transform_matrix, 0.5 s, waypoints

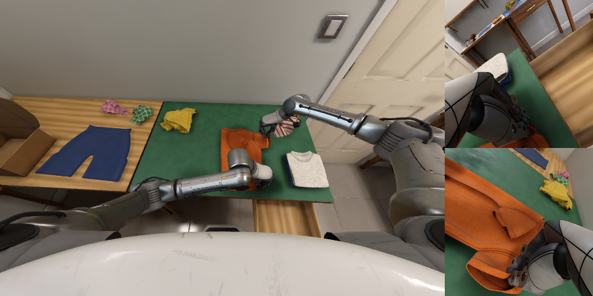R 641 -238 860, -1 -8 -100, 16 98 -8, 0, tips 17 44 135, 26 54 136, 9 54 135, -11 52 132. L 371 -179 830, 0 -6 -100, -1 100 -6, 0, tips 17 -44 135, 26 -57 136, 7 -53 136, -11 -51 131. Base. Head 0 56. Camera 127 -2 1497, 56 0 -83, 0 -100 0
right matrix: -0.986 0.165 -0.014 0.641 0.165 0.983 -0.078 -0.238 0.001 -0.079 -0.997 0.860; gripper: 0.000; thumb: 0.017 0.044 0.135; index: 0.026 0.054 0.136; middle: 0.009 0.054 0.135; ring: -0.011 0.052 0.132
left matrix: -1.000 -0.011 0.004 0.371 -0.011 0.998 -0.062 -0.179 -0.003 -0.062 -0.998 0.830; gripper: 0.000; thumb: 0.017 -0.044 0.135; index: 0.026 -0.057 0.136; middle: 0.007 -0.053 0.136; ring: -0.011 -0.051 0.131
base: 0.000 0.000 0.000
head: 0.002 0.978

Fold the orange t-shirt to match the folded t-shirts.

right matrix: -0.996 0.088 -0.016 0.641 0.089 0.985 -0.148 -0.193 0.003 -0.148 -0.989 0.892; thumb: 0.022 0.083 0.113; index: 0.018 0.031 0.124; middle: 0.006 0.042 0.129
left matrix: -1.000 -0.011 0.003 0.371 -0.012 0.989 -0.147 -0.167 -0.002 -0.147 -0.989 0.841; thumb: 0.022 -0.083 0.114; index: 0.020 -0.033 0.125; middle: 0.005 -0.040 0.129
base: 0.000 0.000 0.001
